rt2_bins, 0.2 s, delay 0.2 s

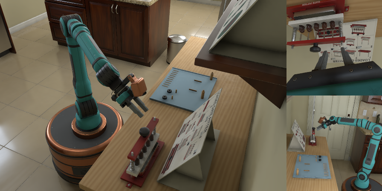R 722 -144 211, 79 15 -59, -28 95 -14, 42. Base. Camera 1278 -783 948, -52 60 -61, 75 66 1

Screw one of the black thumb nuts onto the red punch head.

0 111 170 119 117 126 139 158 128 128 128
